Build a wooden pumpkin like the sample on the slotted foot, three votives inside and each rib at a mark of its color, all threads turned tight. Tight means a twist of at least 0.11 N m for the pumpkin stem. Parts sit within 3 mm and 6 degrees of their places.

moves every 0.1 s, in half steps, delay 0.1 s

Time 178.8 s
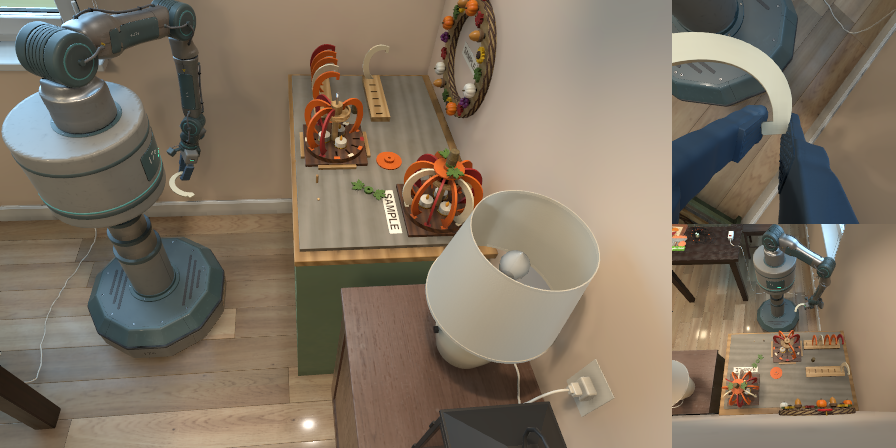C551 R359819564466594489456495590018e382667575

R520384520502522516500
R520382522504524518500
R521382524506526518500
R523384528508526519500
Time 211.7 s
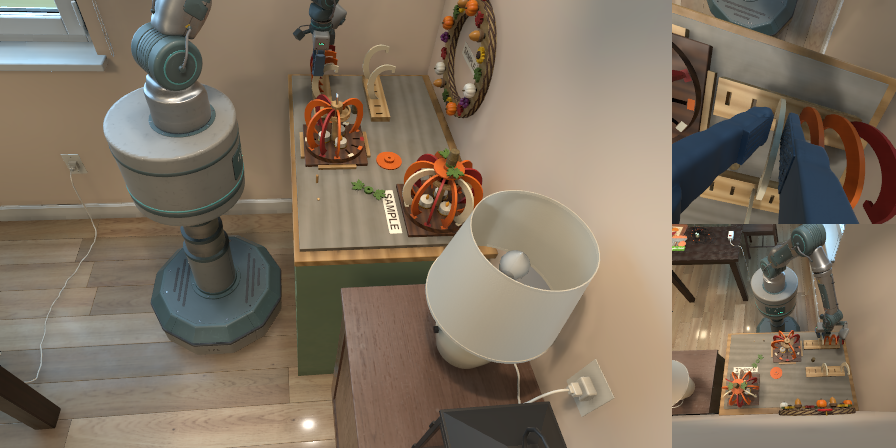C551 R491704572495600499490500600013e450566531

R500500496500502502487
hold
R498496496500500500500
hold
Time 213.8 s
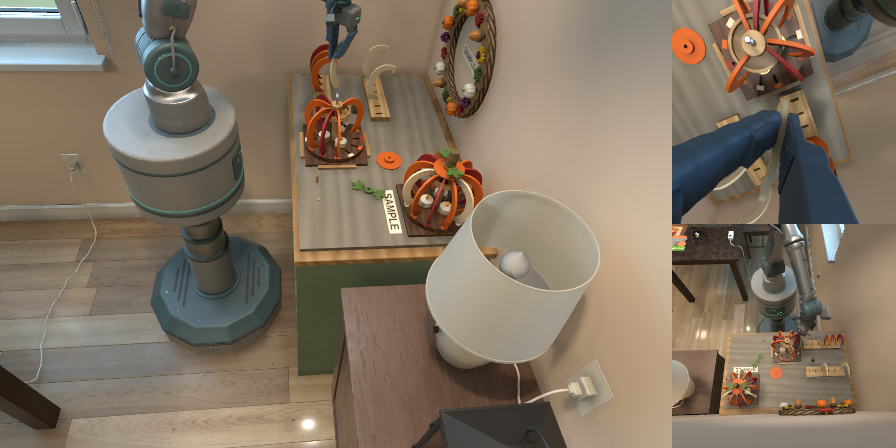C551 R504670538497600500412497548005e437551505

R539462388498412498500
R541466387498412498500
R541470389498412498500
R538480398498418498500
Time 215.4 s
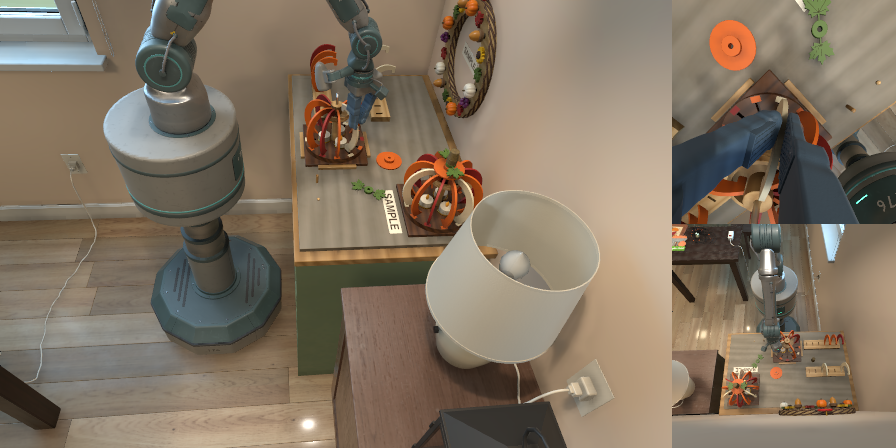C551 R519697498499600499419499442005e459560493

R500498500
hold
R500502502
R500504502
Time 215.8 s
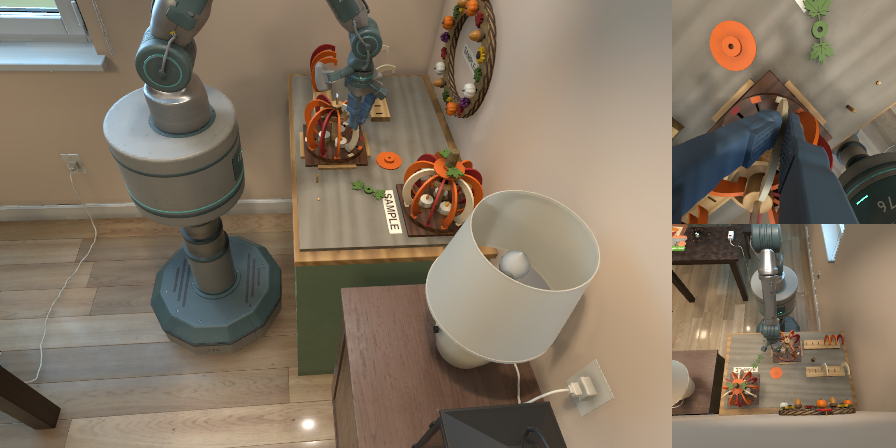C551 R520697498499600499419499442005e459561493

R498506500
R498508500
R498508500
R498508500
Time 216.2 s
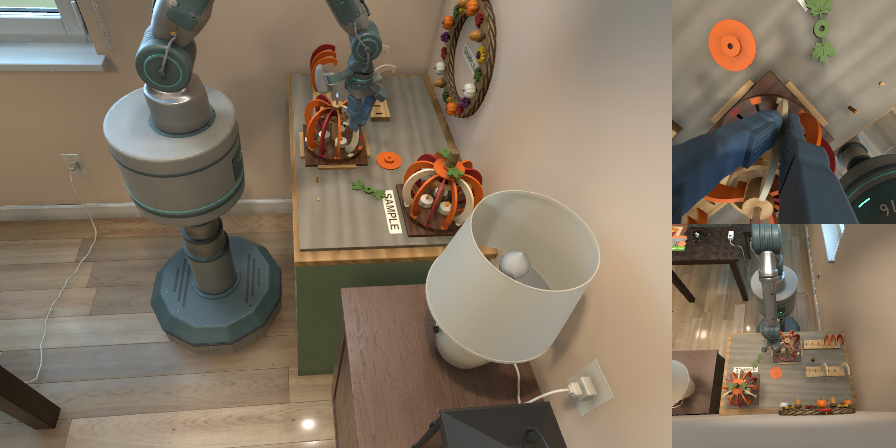C551 R520699498499600499419499442005e460561493

R498508500
R498508500
R498508500
R498508500
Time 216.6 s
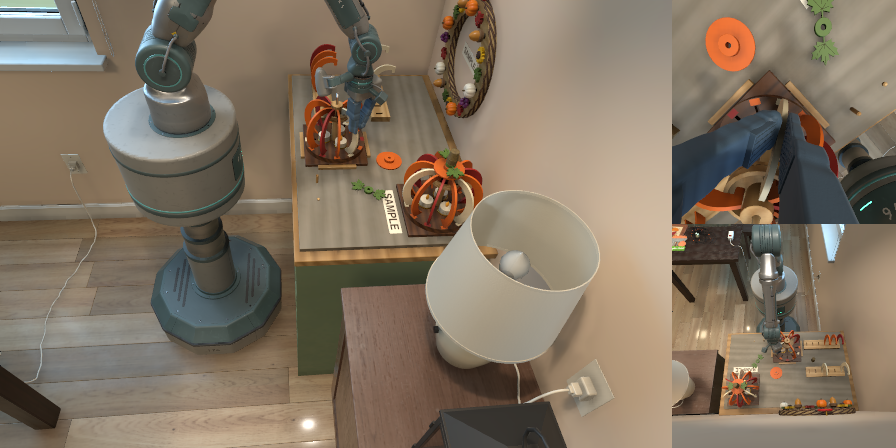C551 R520701498499600499419499442005e462562493

R498504500
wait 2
R498500498500500500510
R498500498500500500507
hold
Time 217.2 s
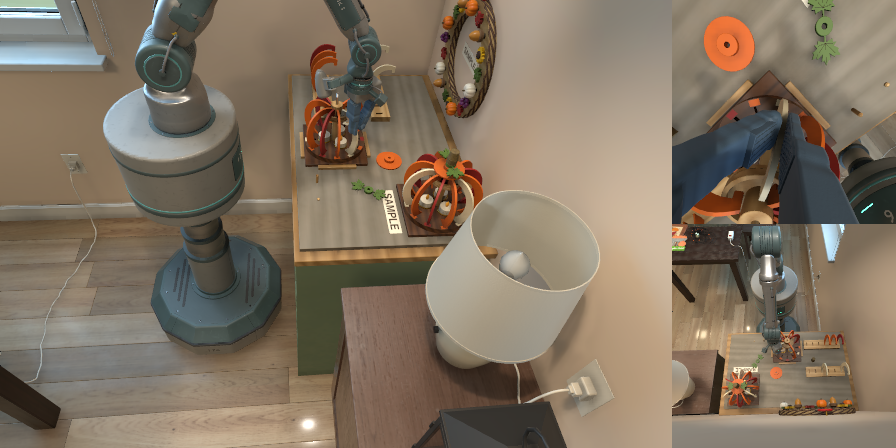C551 R520702498499600499419499442005e462563493

R498498500
R496496500
R494494499
R496478496
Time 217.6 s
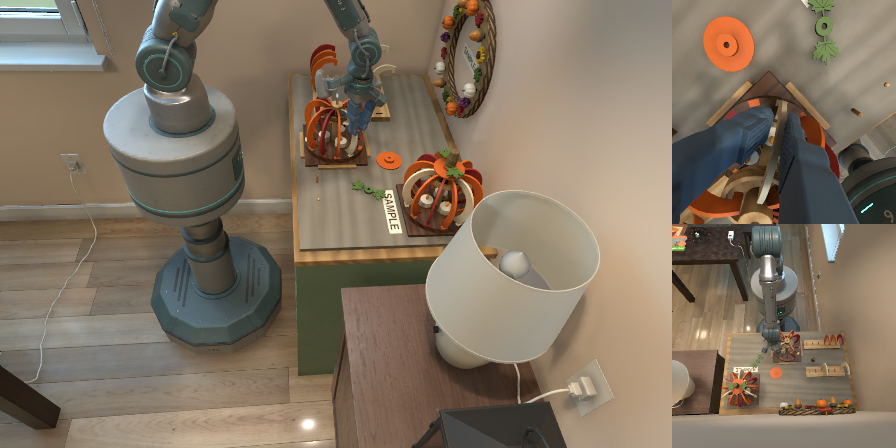C551 R520703498499600499419499442013e462563493

R498452498
R498426500
R498412500
R491422515500510502500
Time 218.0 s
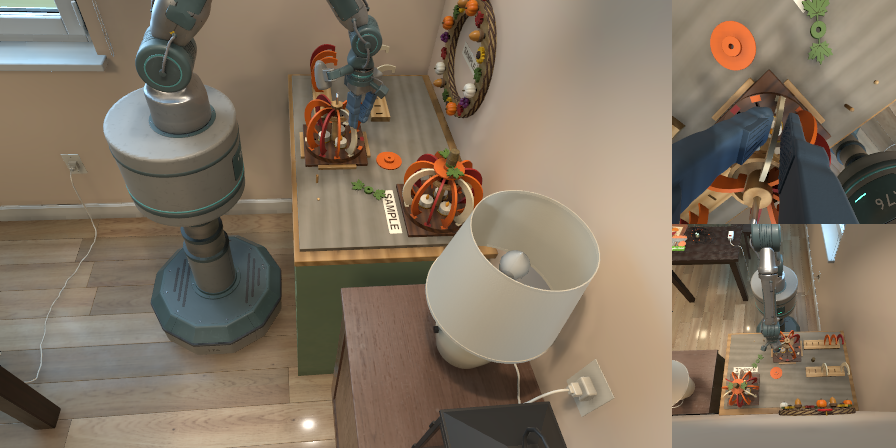C551 R519694498499600499419499442013e456559492

R482444544500530502500
R474466577500554502500
R466482602498570500500
R459494615498580500500
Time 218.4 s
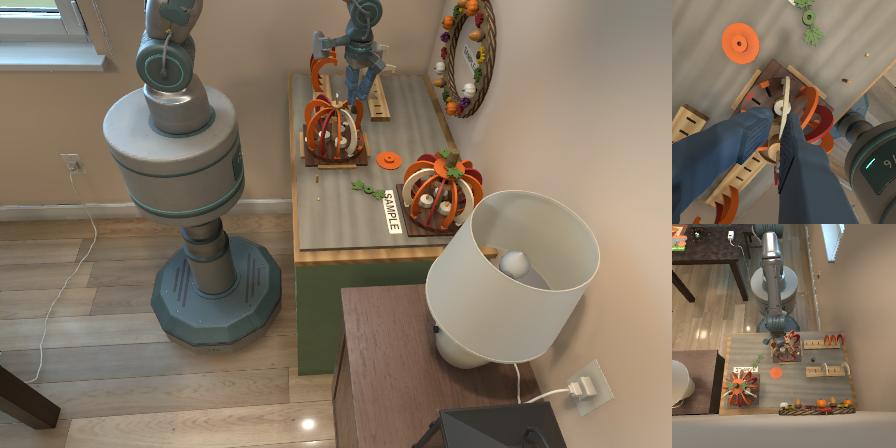C551 R516681506498600499408498461013e447554495

R458500619500582500500
R458504619502582502500
R458506617502584502500
R458510617500584500500
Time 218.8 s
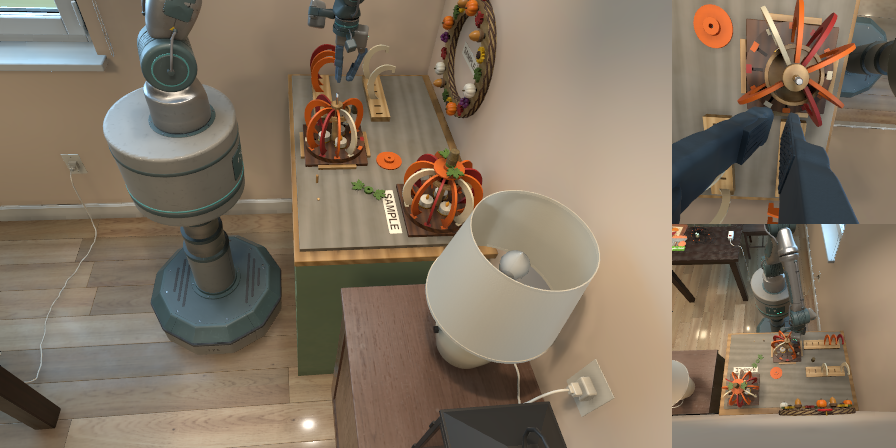C551 R508681531497600498402498519013e444554505

R458512617500582500500
R458516617502582502500
R457520615502582502500
R459524611500580500500
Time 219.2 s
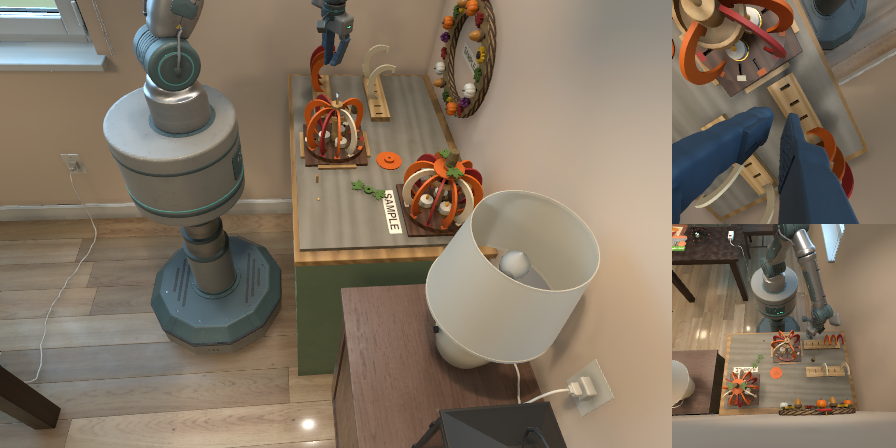C551 R499684556496600498432499573013e443557516

R463528606500576500500
R469532588500562502500
R478534559502544502500
R487526531502524500500
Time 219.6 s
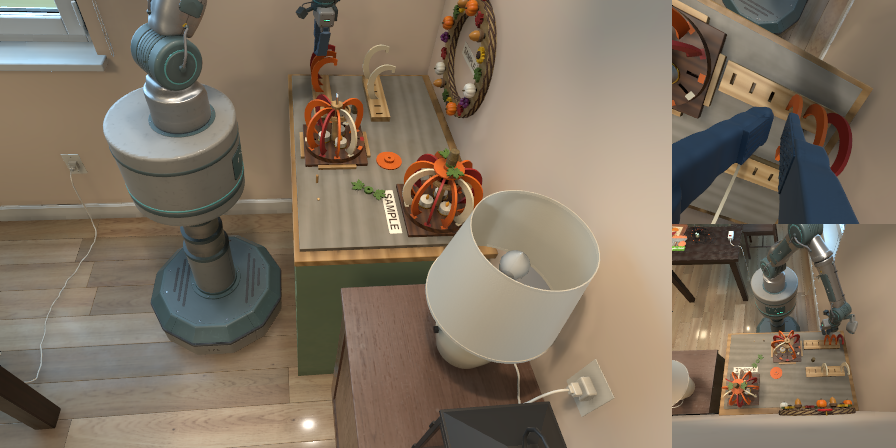C551 R491690579495600498479501598013e445562529

R493512511502510500500
hold
hold
hold
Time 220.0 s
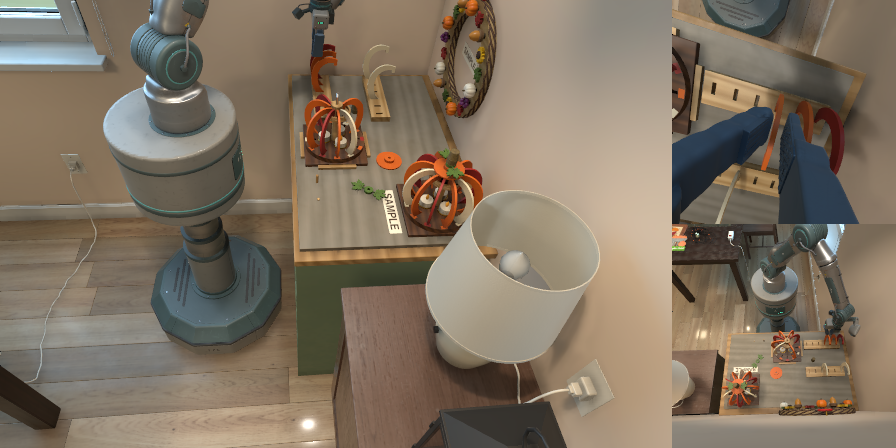C551 R490694583495600499491500600013e445564532

R502502498
R502508498
R502514496
R500520496
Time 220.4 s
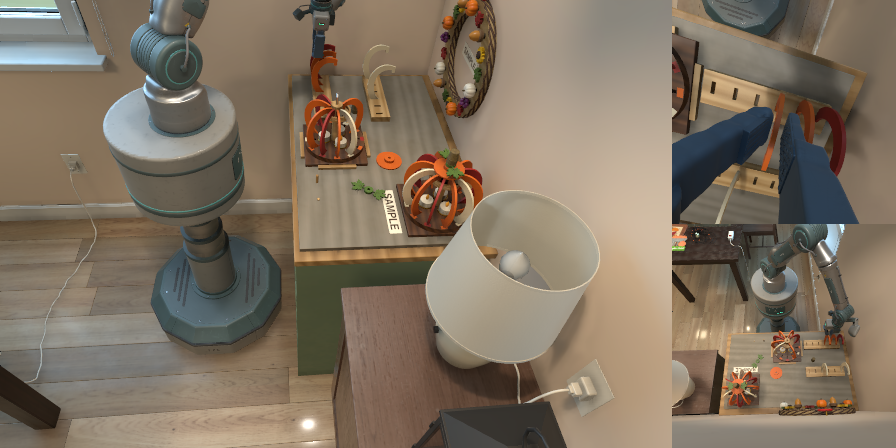C551 R490695583495600500490500600013e446565533

R498528498
R498532500
R498528498
R498520498
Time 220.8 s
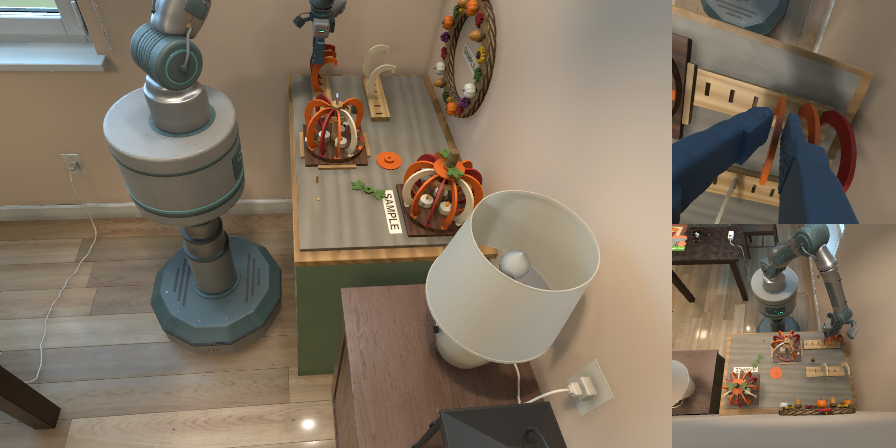C551 R490701583494600499490500600013e449568535

R498512496
R498506496
R500500496
R499498494500500498487
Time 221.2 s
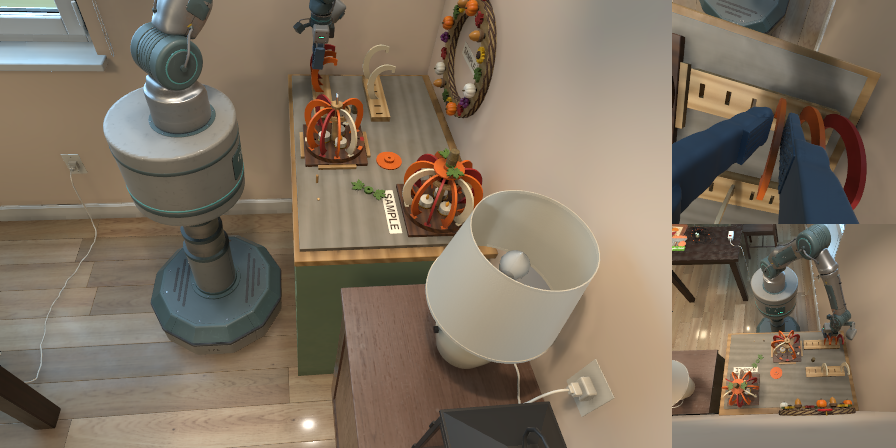C551 R490704583495600500490500600013e450570537

R498496496
hold
hold
hold
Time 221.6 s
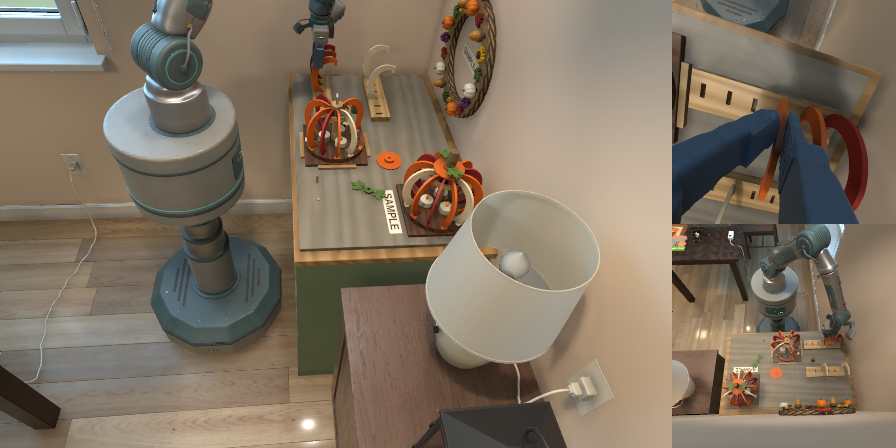C551 R490704582495600499490500600005e450569537

hold
hold
hold
R498466496
R501432494500496500500
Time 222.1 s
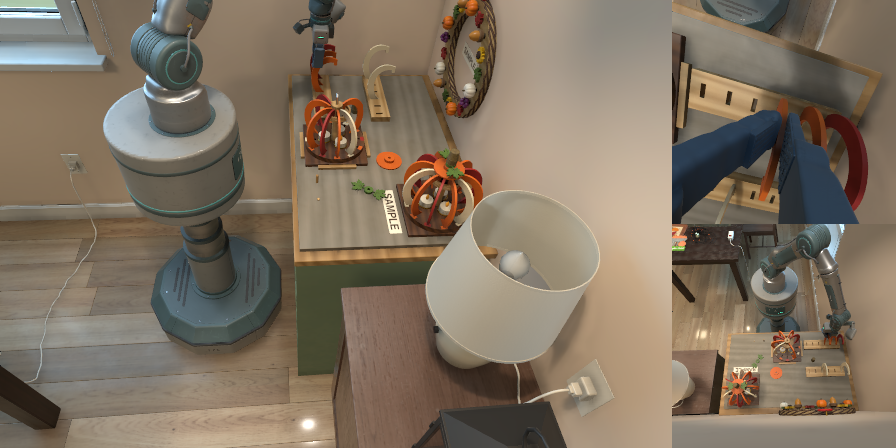C551 R490704582495600499490500600005e450569536

R510410475502478500500
R521408452502454500500
R535416424502430500500
R543428407502410500500
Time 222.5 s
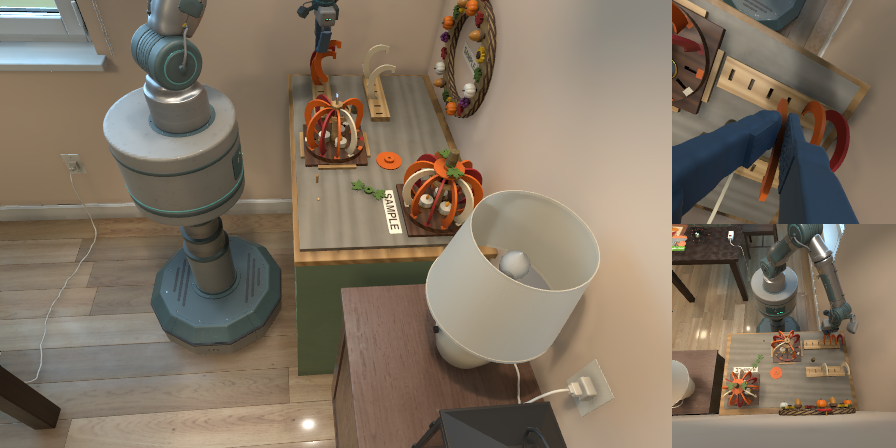C551 R494686576496600500467498594005e444561527

R548440397502400500500
R549448392502396498500
R549454390500394498500
R551456388500392498500
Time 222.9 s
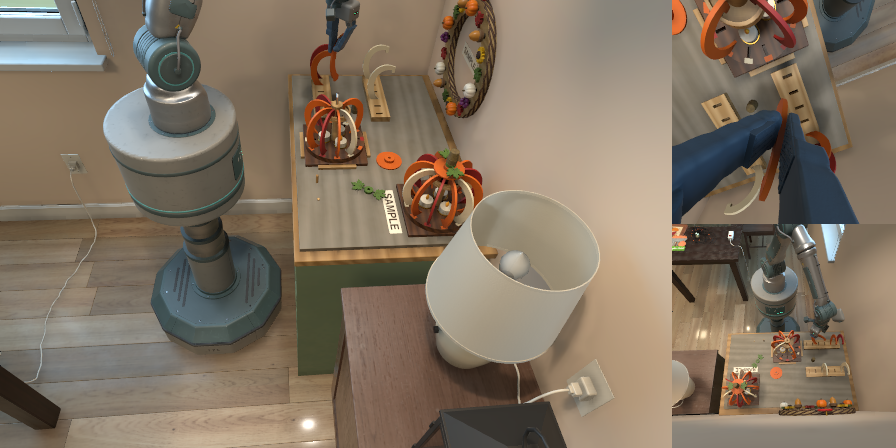C551 R504674554497600501412497547005e441555513

R551460388500392500500
R551464388500392500500
R551468388500392498500
R551472388500392498500
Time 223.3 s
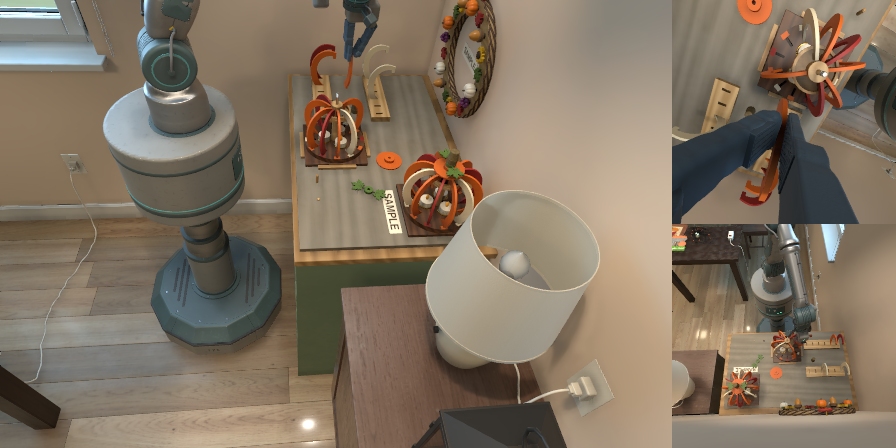C551 R516666531497600501405497468005e441553503

R548478395498398498500
R543486405498410498500
R532508434498436498500
R518536462498462498500
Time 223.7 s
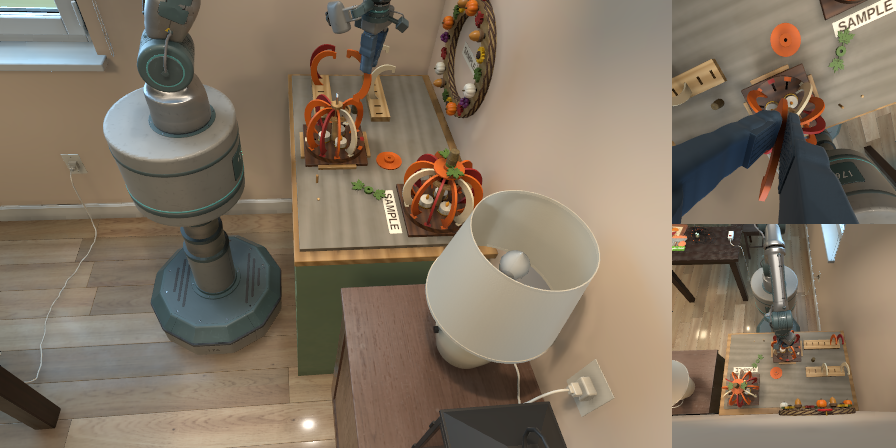C551 R526662510498600500448499414005e444553496

R507574485498484498500
R500600498500496498500
R498612500
R498610500
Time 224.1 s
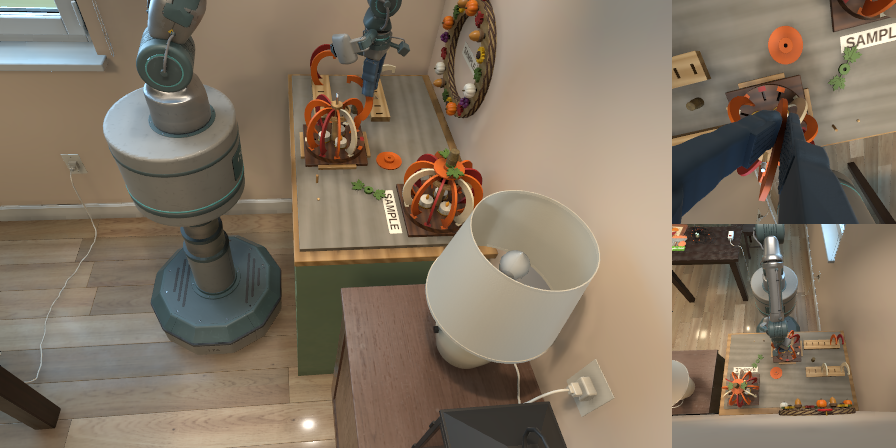C551 R527679507498600499458499409005e452557495

R498590500
R496562500
R496530500
hold
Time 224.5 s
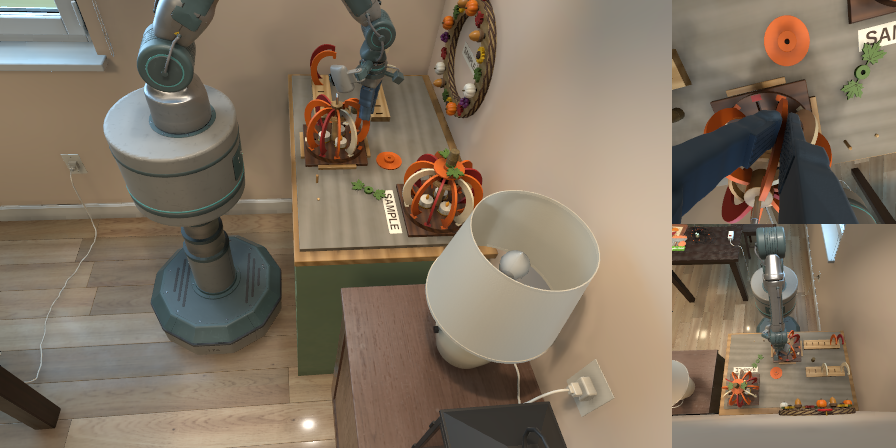C551 R527697507498600499458499409005e463564497

hold
hold
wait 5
R498500500
R498502502498498500500
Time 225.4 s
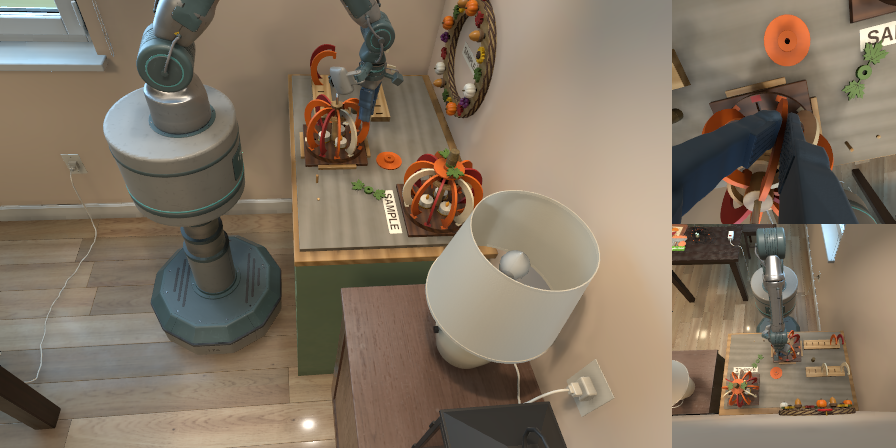C551 R527697507499600499458499409005e463564497

R498506502
R498508500500500498500
R498508498
R496508498
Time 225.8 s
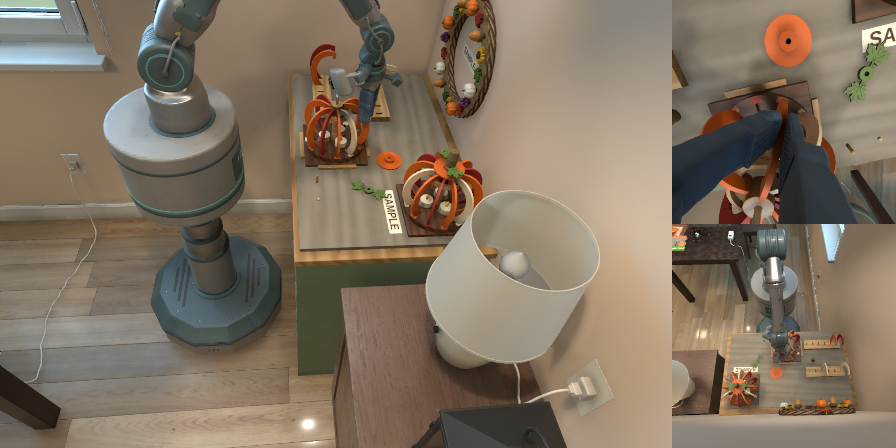C551 R527699507499600499459499409005e464565498

R498508498
R498508500
R498508500
R498508500
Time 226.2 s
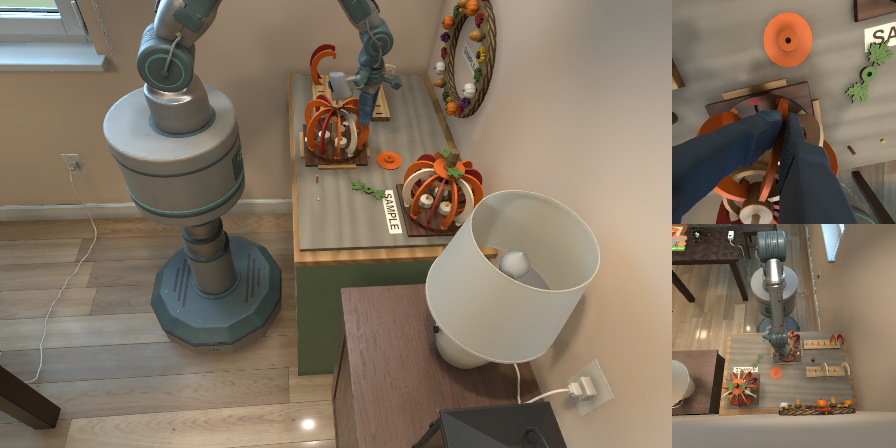C551 R527701507499600499459499409005e465566498

R498506500
hold
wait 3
R498498498500500500510
R498498498500500500507
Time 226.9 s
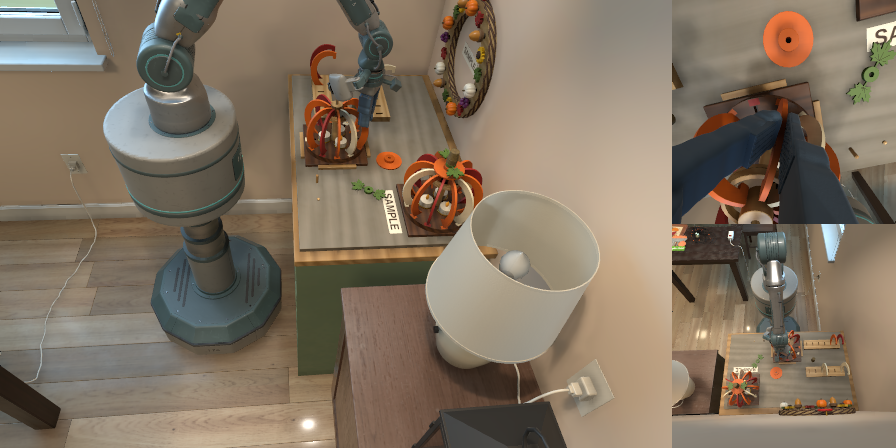C551 R527703507499600499459498409005e466566498

hold
hold
R498498500
hold
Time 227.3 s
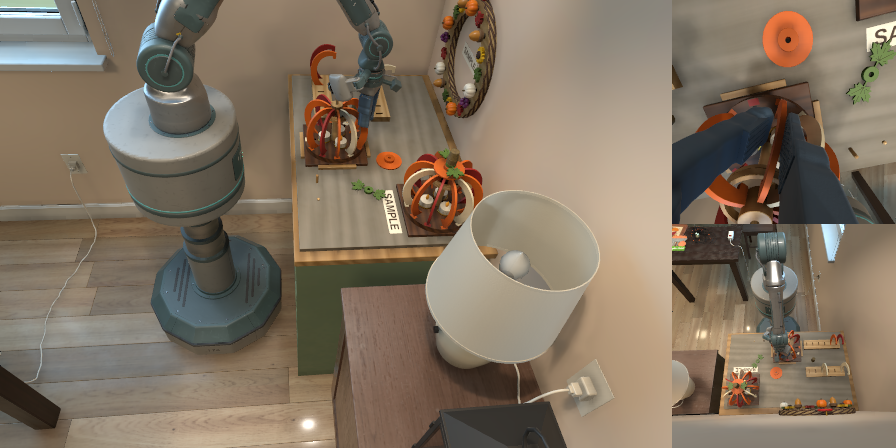C551 R527703507499600499459498409013e466566498

R498498498
R496496496
R496478496
R498448496
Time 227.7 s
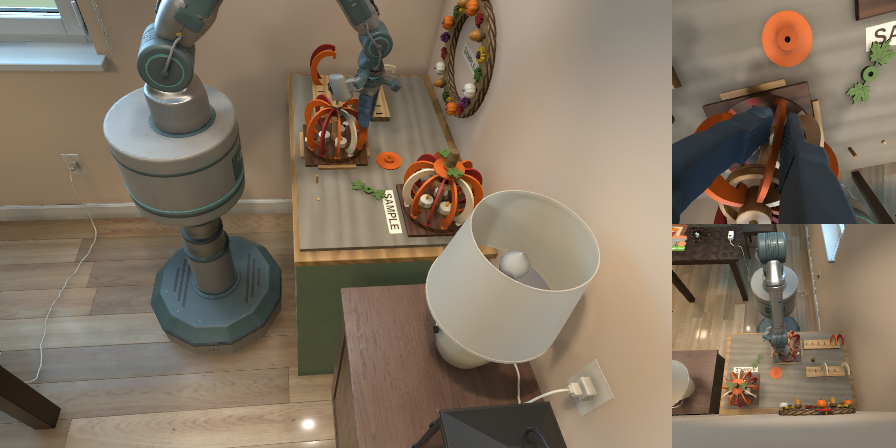C551 R527702507499600499459498409013e466566498

R498426498
R498418500
R491430515500498502500
R482456538500492502500
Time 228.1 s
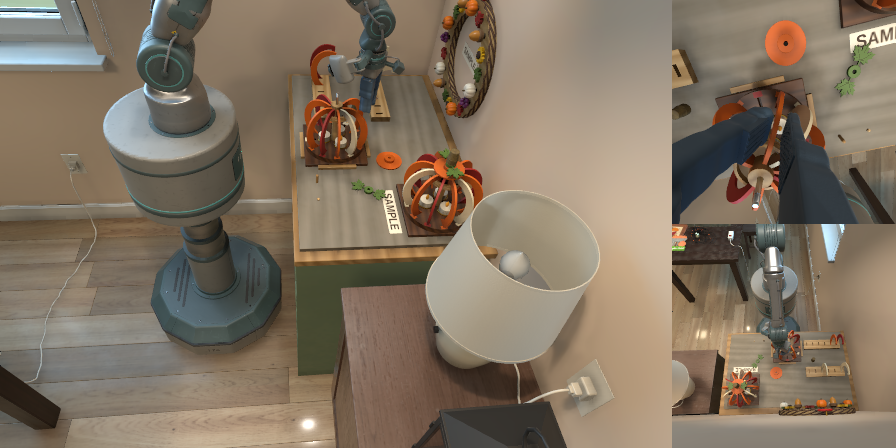C551 R527687507499600499459499409013e458560496

R469480569500488502500
R456494597500484502500
R449500612500480502500
R447504616502478502500
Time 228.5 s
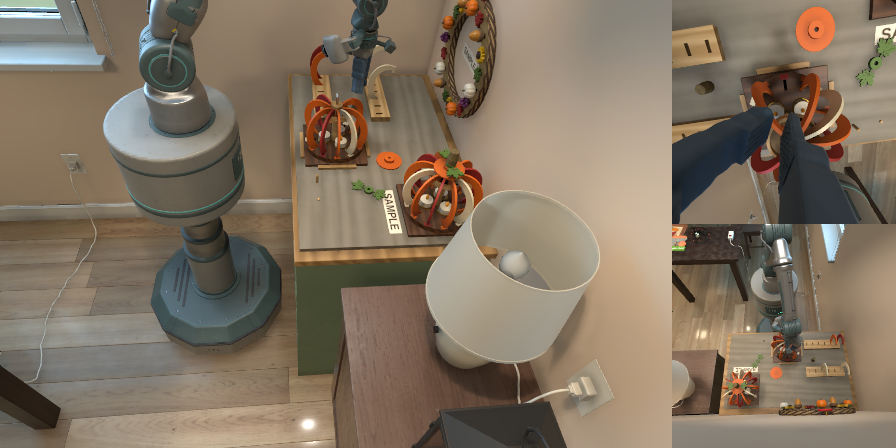C551 R520684523498600498468498405013e452558501

R447506616502480502500
R447508614502480502500
R447510614502480502500
R447510614504480504500
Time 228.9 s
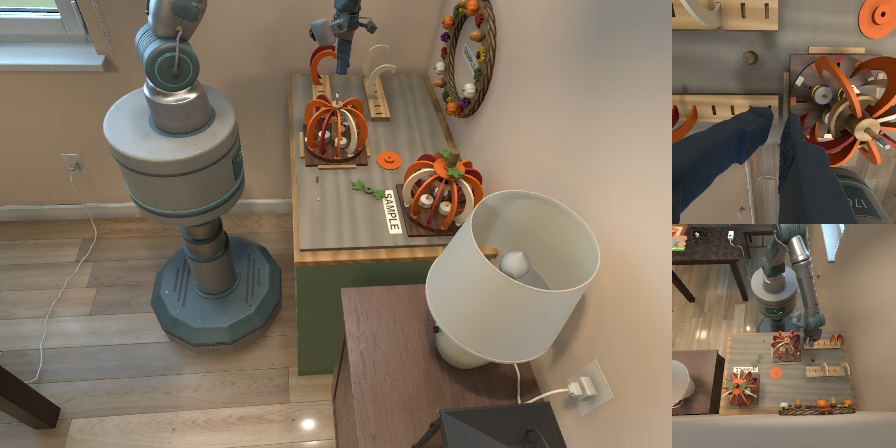C551 R508685548498600498483497401013e449558512

R447512614504480504500
R447514614504480502500
R447516612504480502500
R451518608504480502500
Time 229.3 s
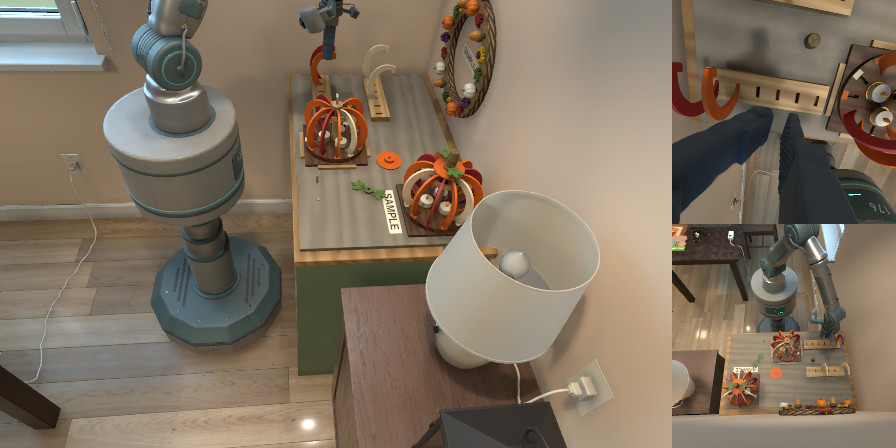C551 R497688572496600499498498400013e446561524

R459520591502484502500
R468520566502488502500
R482516538
R491506515504498502500
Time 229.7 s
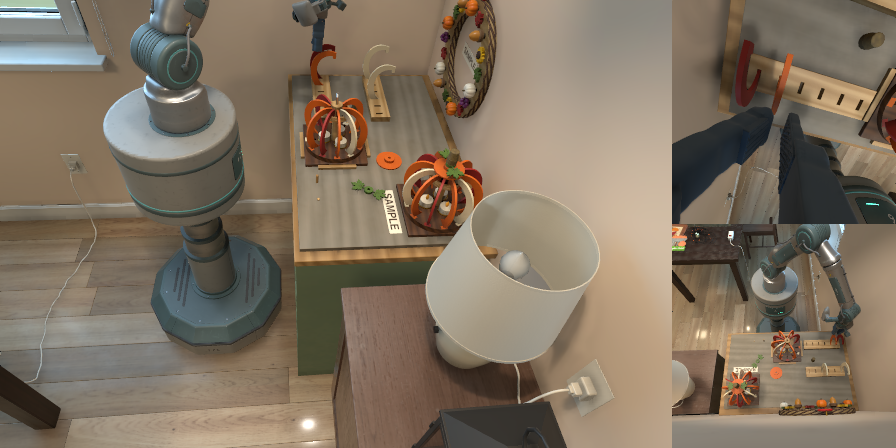C551 R489693590496600498509499400013e445566535

hold
hold
hold
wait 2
R500498496
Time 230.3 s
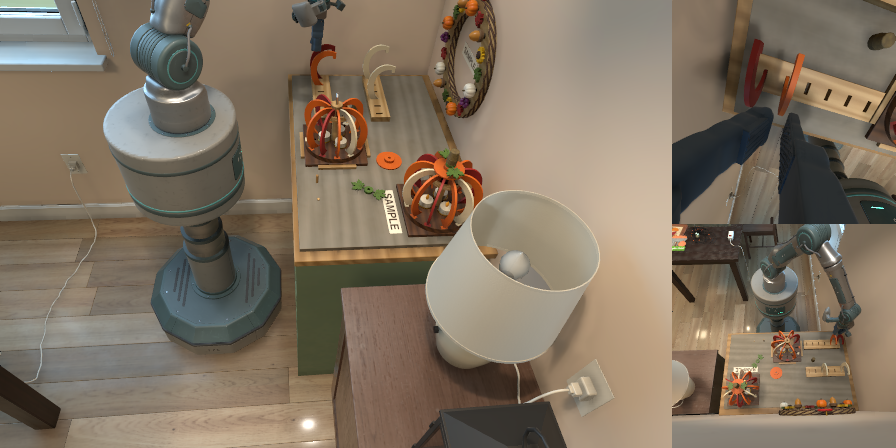C551 R489694591495600500509500400013e446567537

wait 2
R498496496
hold
R498500498
R500512498500500498500
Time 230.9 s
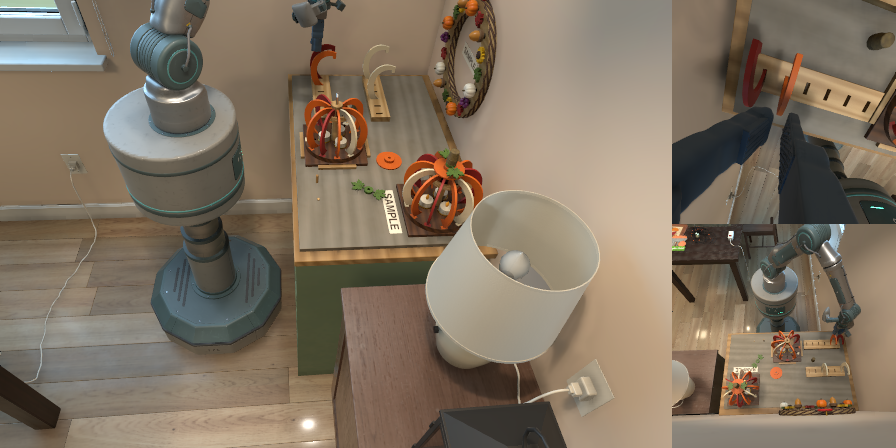C551 R489694591495600500509500400013e446567536

R500526498
R500534496
R500534498
R500528498
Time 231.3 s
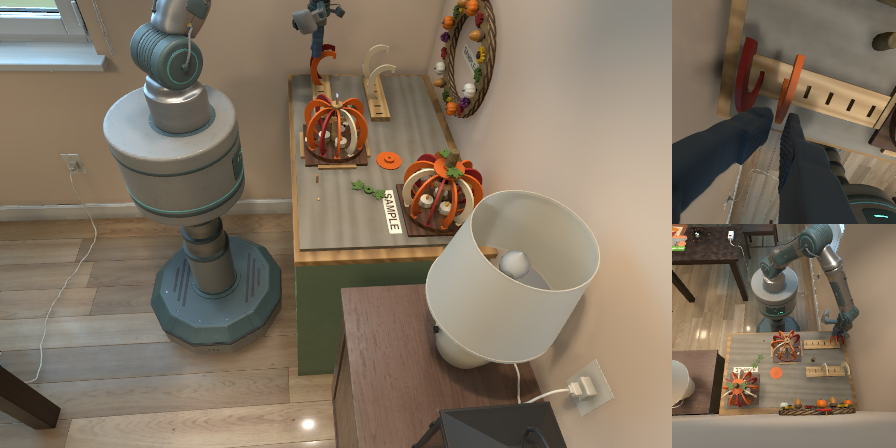C551 R489700591495600499509500400013e447569538

R498520498
R498510498
R498504500500498500500
hold
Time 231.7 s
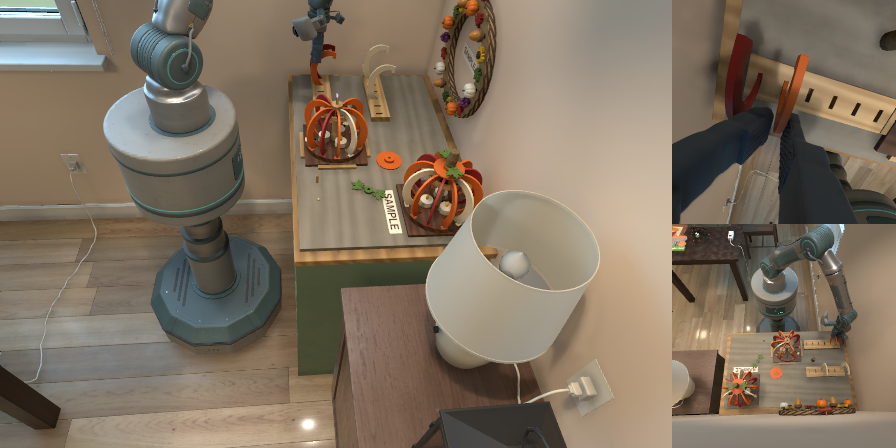C551 R490704591495600500509500400013e449572540

R498498500500500500487
hold
hold
hold
hold
